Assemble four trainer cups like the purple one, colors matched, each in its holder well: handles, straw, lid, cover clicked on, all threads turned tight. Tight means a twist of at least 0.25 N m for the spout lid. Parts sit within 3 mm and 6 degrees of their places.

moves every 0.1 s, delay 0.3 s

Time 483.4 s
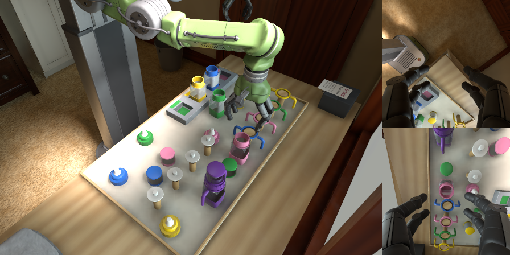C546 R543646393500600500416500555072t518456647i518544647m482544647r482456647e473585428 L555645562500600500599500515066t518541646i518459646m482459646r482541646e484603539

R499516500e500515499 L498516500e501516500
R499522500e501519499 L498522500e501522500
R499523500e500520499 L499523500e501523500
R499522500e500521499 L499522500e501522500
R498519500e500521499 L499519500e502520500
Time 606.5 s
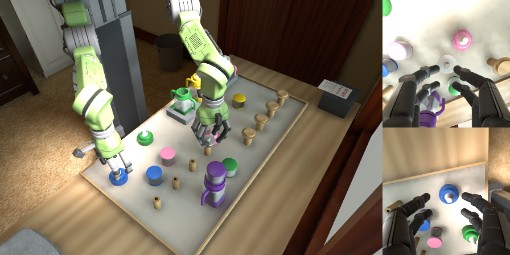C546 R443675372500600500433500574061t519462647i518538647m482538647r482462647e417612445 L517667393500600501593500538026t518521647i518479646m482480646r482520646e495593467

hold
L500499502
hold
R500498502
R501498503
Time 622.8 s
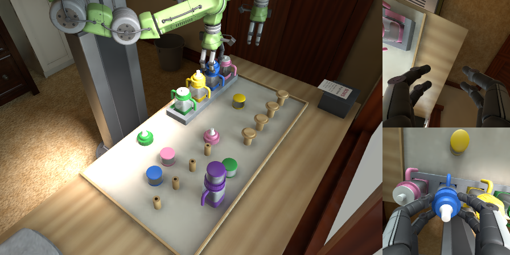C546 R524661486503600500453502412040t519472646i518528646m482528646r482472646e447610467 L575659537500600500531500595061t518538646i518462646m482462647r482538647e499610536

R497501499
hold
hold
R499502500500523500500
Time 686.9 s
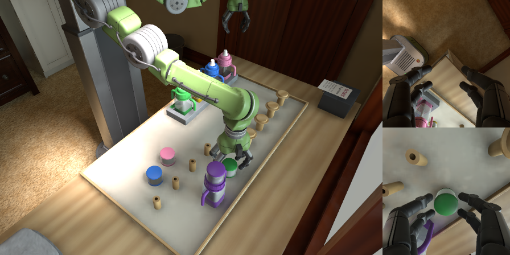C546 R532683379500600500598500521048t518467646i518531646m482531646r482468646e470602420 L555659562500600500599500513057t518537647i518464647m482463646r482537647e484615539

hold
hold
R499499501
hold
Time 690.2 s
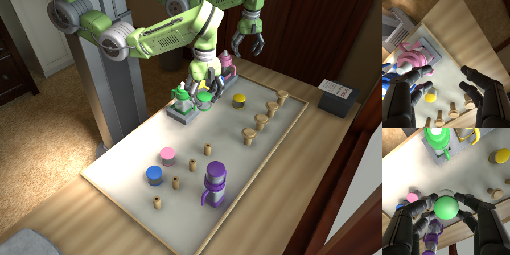C546 R510644421501600500592499540029t519477645i518523645m482523645r482477645e440610448 L558657499500600501598500517056t518536647i518464647m482464647r482536647e491618527

R479501537501495501500e473490512 L491523455499499500500
R483501530501496501500 L494528461499499500500
R487502523501497501500 L496528468
R491502516500497501500 L497525476
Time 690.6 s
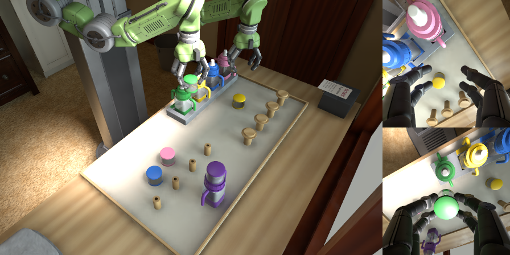C546 R499643439501600499588499548029t519477645i518523645m482523645r482477645e427608456 L553662477500600501598500519056t518536647i518464647m482464647r482536647e494622520

R494502510 L498520484
R496501505 L499514490
R498501502501500500500 L500508495499499499500
R499500501 L500504498
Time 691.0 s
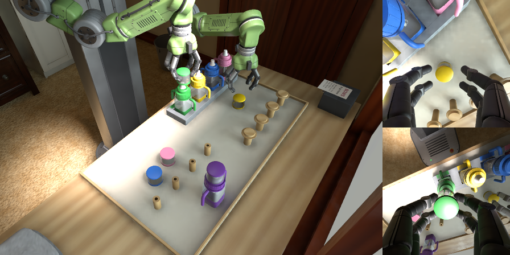C546 R495644448500600499585500552029t519477645i518523645m482523645r482477645e423607457 L551672464500600501598500520056t518536647i518464647m482464647r482536647e496625515

hold
hold
hold
hold
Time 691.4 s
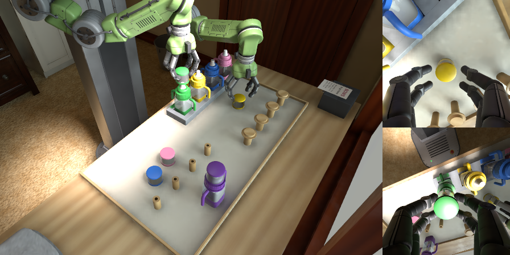C546 R494644449500600500585500552029t519477645i518523645m482523645r482477645e422608457 L551677461500600500598500521056t518536647i518464647m482464647r482536647e496626514

hold
hold
L500499501
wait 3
R498503502 L499509501
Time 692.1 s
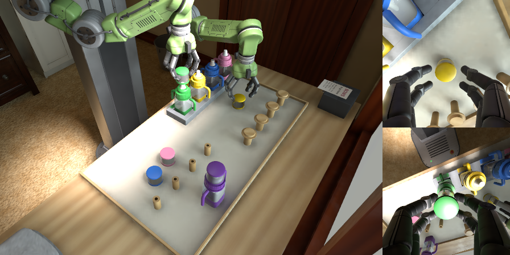C546 R494644449500600500585500553029t519477645i518523645m482523645r482477645e422608457 L551677461500600500598500521056t518536647i518464647m482464647r482536647e496626514

R497508503 L498518501
R498514502 L498516500
R499518501e496508500 L499510500
R499517501 L500506500
R499514501 L500503501
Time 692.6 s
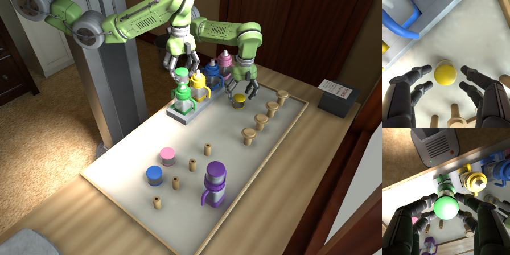C546 R494646450500600500585500553029t519477645i518523645m482523645r482477645e421609457 L551681461500600500598500521056t518536647i518464647m482464647r482536647e496627515

R499511500
R498514500
R498516500
R498517499
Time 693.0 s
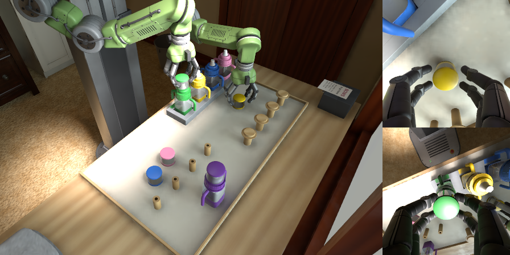C546 R494652450500600500585500552030t519477645i518523645m482523645r482477645e420612458 L551684461500600500598500521056t518536647i518464647m482464647r482536647e496628515

R497517499
hold
R497502501
R497496501
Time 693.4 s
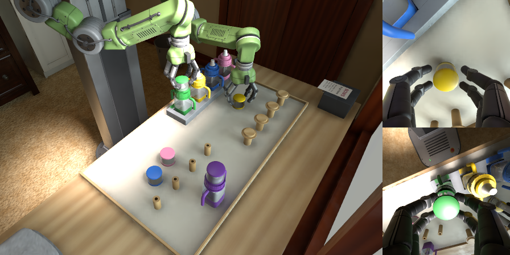C546 R494655450501600499585500553030t520477645i518523645m482523644r482476645e420615458 L551685462500600500598500521056t518536647i518464647m482464647r482536647e496628515

R498492501
R499489501
R499492500e499492500
R499496500e499492500 Le500498500
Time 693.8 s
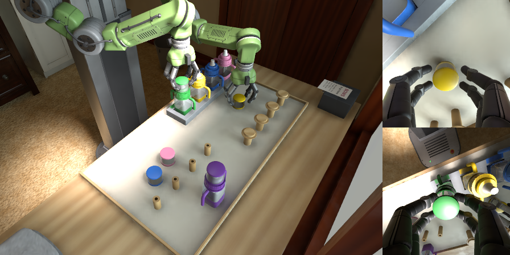C546 R493655450500600501585500553031t520476645i518523645m482523644r482476646e420614458 L551685461500600500598500521056t518536647i518464647m482464647r482536647e495628515

hold
hold
hold
R499502500
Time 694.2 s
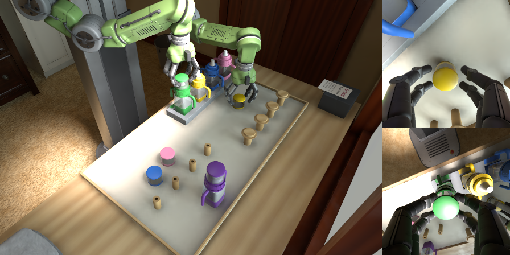C546 R493652450500600500585500553031t520476645i518523645m482523644r482476646e420611458 L551685461500600500598500521056t518536647i518464647m482464647r482536647e495627515

R499505500
R499504500
R499502500
hold
hold
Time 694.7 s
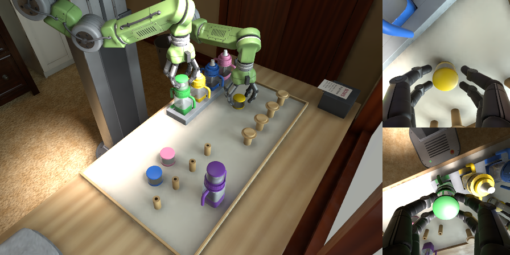C546 R493654450500600500585500553031t520476645i518523645m482523644r482476646e420612458 L551685461500600500598500521056t518536647i518464647m482464647r482536647e495627515

hold
Rt499510497i500485495m500485496r500516495 Lt500494500i500506500m500506500r500494500
Rt500500501i500499500m500499500r500501500 Lt500488500i500511500m500511500r500489500
Rt500499500i500501500m500501500r500499500 Lt500487500i500512500m500512500r500488500
Rt500499500i500501500m500501500r500499500 Lt500487500i500512500m500512500r500487500
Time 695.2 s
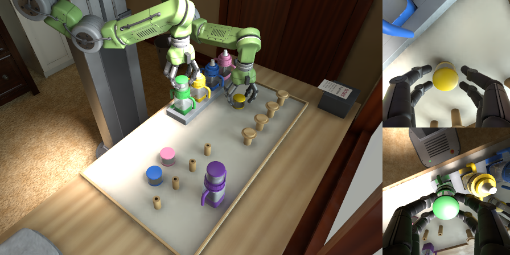C546 R493654450500600500585500553031t520476645i518523645m482523644r482476646e420612458 L551685461500600500598500521053t518534647i518465647m482465647r482535647e495627515

Rt500499499i500501499m500501499r500499499 Lt500498499i500502499m500502499r500498499
Rt500498500i500502500m500502500r500498500 Lt500491496i500513496m500513496r500488496
Rt499491500i500509500m500509501r500491500 Lt500482492i500526490m500526490r500477490
Rt499491501i500510501m500510502r500491500 Lt500477490i500532486m500533486r500469486
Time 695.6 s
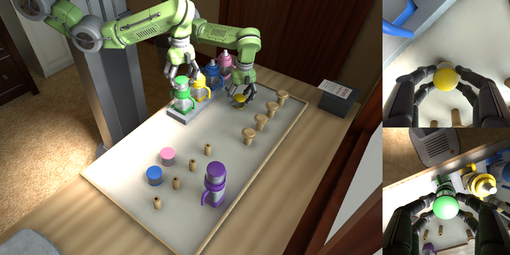C546 R493654450500600500585500553036t520474646i518526646m482525645r482474647e420612458 L551684461500600500598500521034t519524648i518474647m482474647r482525648e495627515

Rt499494501i500507501m500507501r500494500 Lt500481493i500527489m500528489r500474490
Lt499485495i500520493m500521493r500481494
R499499501m500501500 Lr500481493
hold
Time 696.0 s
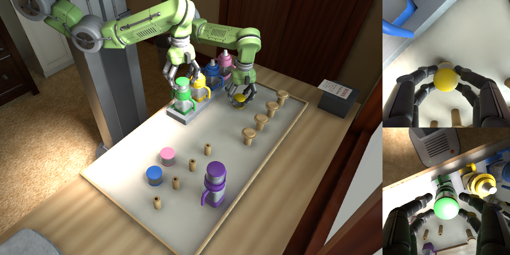C546 R493654450500600500585500553053t519465646i518534646m482534646r482466646e420612458 L551685461500600500598500521029t519522646i518477646m482476646r482522645e495627515

R499499500
R499499500
L497494501
L493483501
L489471501
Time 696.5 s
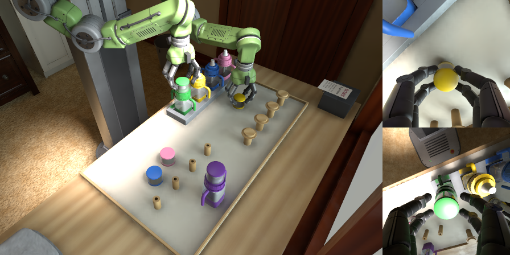C546 R493654450500600500585500553055t519464647i518535647m482535646r482465646e420612458 L551685461500600500598500521030t519523646i518476646m482476646r482523646e495627515

R499499501 L485462503t500484494i500522492m500522491r500479492
R499492500 L482455503t500482493i500525490m500526490r500476491
R499482499 L478452503t500479492i500528489m500529488r500473489
R496476490500498500500 L475453504t499478491i500529487m500530487r500472488
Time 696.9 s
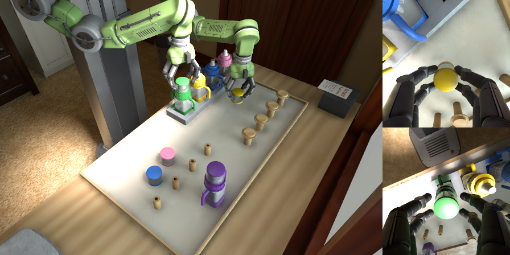C546 R493654450500600500585500553055t519464647i518535647m482535646r482465646e420612458 L547673462501600500598499521030t519523646i518476646m482476646r482523646e493626516

R493475475500495500500 L471455504
R490480463500493500500 L465459505t499479491
R487490454499491500500 L458467506
R486498450499490500500e503506494 L456478507
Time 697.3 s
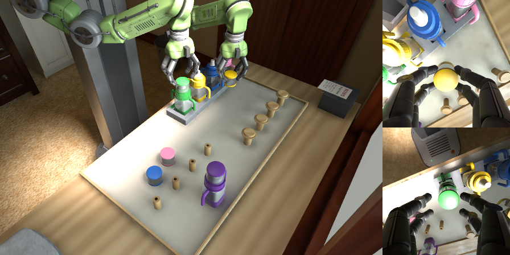C546 R492646446500600500584500555055t519464647i518535647m482535646r482465646e420608457 L538655464501600499598499521029t519522646i518477646m482477646r482522646e490621518

R486501449499490500500e507511492 L458490507
R487505449499490500500e508508490 L464499505e485493518
R487509450499490500500e507506489 L473503504e489497514
R487515451499490500500e507505488 L482503503t500482493i500525490m500526489r500476490e494499509
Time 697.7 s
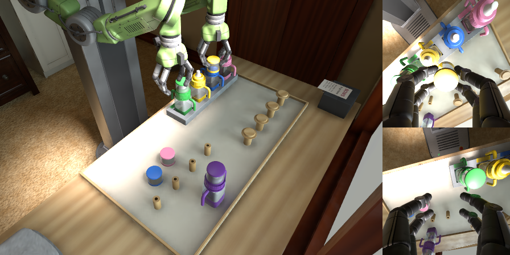C546 R487642426500600501576499565055t519464647i518535647m482535646r482465646e420604455 L520643466501600500598499521029t519522646i518477645m482477646r482522646e481610525

R487520452499491500500e507505486 L489502502t500486495i500519493m500521492r500481493
R488525455499492500500 L494501501
R489529457499492500500 L497501501500500501500
R490532459499492500500
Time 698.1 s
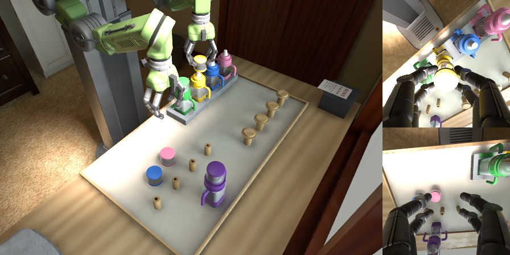C546 R480649401500600501564499577055t519464647i518535647m482535646r482465646e424607449 L510644468501600500598499521029t519522646i518477646m482477646r482522646e476608532

R490536462498492500500
R491535467498493499500
R492532472499495499500
R494527479499496500500
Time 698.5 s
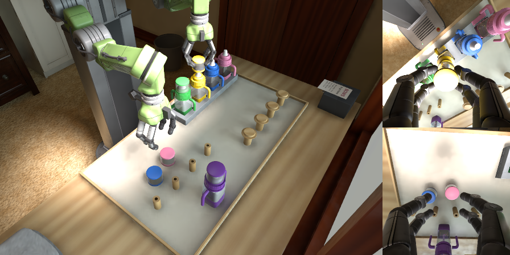C546 R476661385500600501555499583055t519464647i518535647m482535646r482465646e426611443 L509644468500600500598500521030t519522646i518476646m482476646r482522646e476609532

R496521485498497500500
R498514490499498500500
R499507494
R500503498499499499500
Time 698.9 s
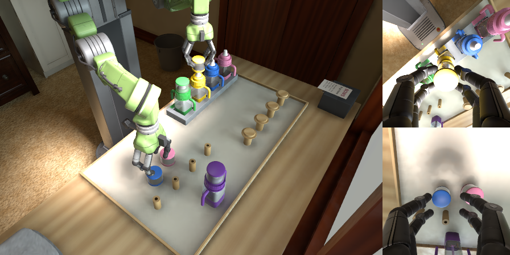C546 R473675373500600501548499588055t519464647i518535647m482535646r482465646e428616436 L509644468500600500598500521030t519522646i518476646m482476646r482522646e476608532

hold
hold
hold
hold
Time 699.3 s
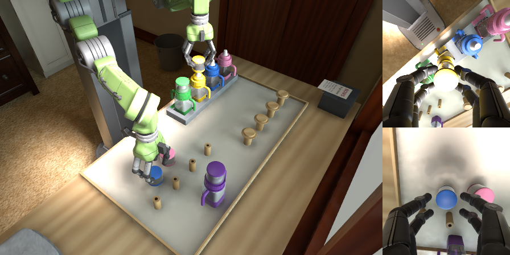C546 R472677371500600500547500588055t519464647i518535647m482535646r482465646e429617435 L509644468500600500598500521030t519522646i518476646m482476646r482522646e476608532

hold
R500500501
Lt499486495i501520493m501521492r501481493
R500499501
hold
R500499501 Li501520493m501521492r501481493
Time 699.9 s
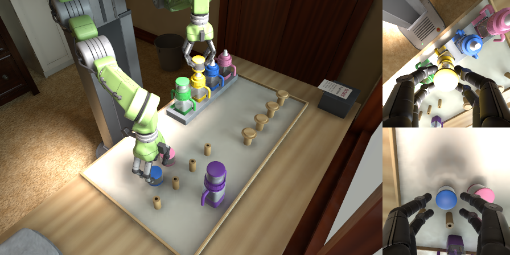C546 R472677371500600500547500588055t519464647i518535647m482535646r482465646e429617435 L509644468500600500598500521030t519522646i518476646m482476646r482522646e476608532

R500501501 Li501520493m501521492r501481493
R500509501 L499505502i501520493m501521492r501481493
R500516501 L499512503i501520493m501521492r501481493
R500515501 L499517502i501520493m501521492r501481494e498508504
R500510501e500502500 L499518501t499485495i501520493m501521492r501481494e498507504
R499505501e500501500 L499516501i501520493m501521492r501481493e498506503
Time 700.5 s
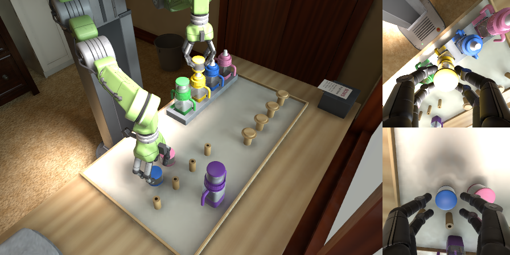C546 R473679371500600500547500588055t519464647i518535647m482535646r482465646e429618435 L509645468500600500598500521030t519522646i518476646m482476646r482523646e476609532

R499502501e500500500 L500512501i501520493m501521492r501480493e499505503
Re501501499 L500511502i501520493m501521492r501480493e499502501
L500510501i501520493m501522492r501480493
L499511502t499483494i501522492m501523491r501479492
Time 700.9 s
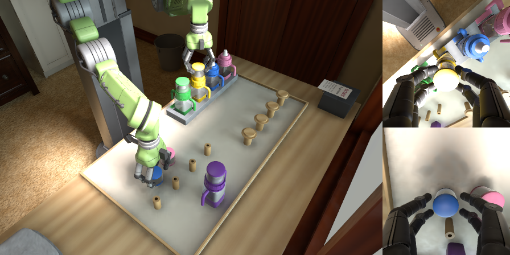C546 R473684371500600500547500588055t519464647i518535647m482535646r482465646e429619435 L509653468500600500598500521031t519523646i518476646m482476646r482523646e475613534

L499513502t499481493i501525491m501526490r501476491
L499513502t500479492i500528489m500529489r500472488
L499512503t500478491i500530488m500530488r500470487
L499506503
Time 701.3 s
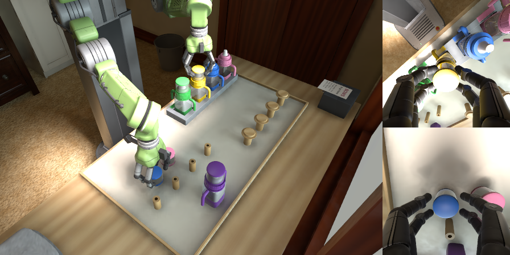C546 R473684371501600500547500588055t519464647i518535647m482535646r482465646e429619435 L509655468501600499598500521031t519523646i518476645m482476645r482523646e475613534

L499499503
L499495502
L499492502
L499492502t499485495i500522492m500522493r500479493
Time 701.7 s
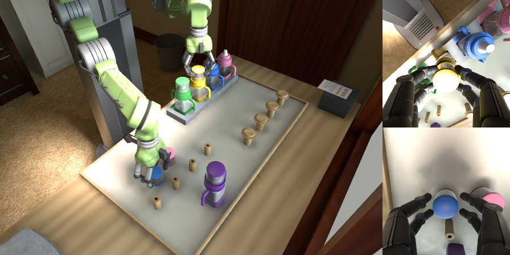C546 R473685372501600500547500588055t519464647i518535647m482535646r482465646e429619435 L509655468501600499598500521030t520522646i518476645m482476645r482523645e475613534

Li500521493m500521493r500480493
hold
hold
R500500500
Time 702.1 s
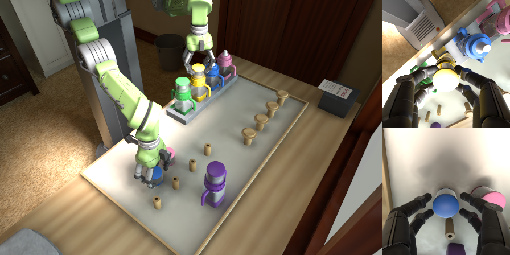C546 R473685371500600500547500588055t519464647i518535647m482535646r482465646e429619435 L509653468500600500598500521031t520523646i518476646m482475646r482523646e475612534

hold
hold
L499502501
L499505501
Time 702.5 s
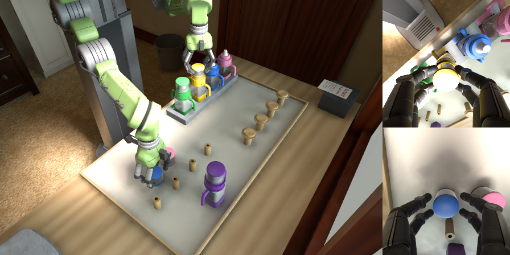C546 R473685371500600500547500588055t519464647i518535647m482535646r482465646e429619435 L509653468500600500598500521031t520523646i518476646m482475646r482523646e475612534

L500504501
L500502501
hold
hold
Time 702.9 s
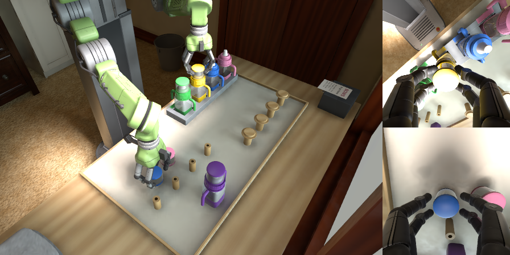C546 R473685371500600500547500588055t519464647i518535647m482535646r482465646e429619435 L509654468500600500598500521031t520523646i518476646m482475646r482523646e475613534

hold
Rt500506500i500494500m500495500r500505500 Lt499492498i500511497m500511497r500489497
Rt500511500i500489500m500489500r500511500 Lt500501500i500501500m500501500r500499500
Rt500512500i500488500m500488500r500512500 Li500499500m500499500r500501500
Rt500513500i500488500m500489500r500512500 Lt500501500i500499500m500499500r500501500
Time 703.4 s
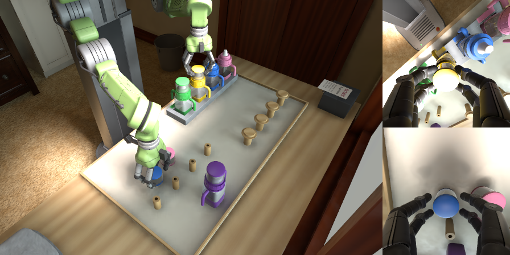C546 R473685371500600500547500588052t519466647i518534647m482534646r482466646e429619435 L509655468500600500598500521032t519523646i518475646m482475646r482523646e475613534

Rt500501499i500498499m500499500r500501500 Lt500501500i500498500m500498500r500501500
Rt500508496i500486495m500488496r500512496 Lt500502500i500498500m500498500r500502500
Rt500517492i500474489m500475490r500523490 Lt499509500i500492500m500492500r500508500
Rt500523491i500467486m500469486r500531486 Lt499508500m500492500r500509500
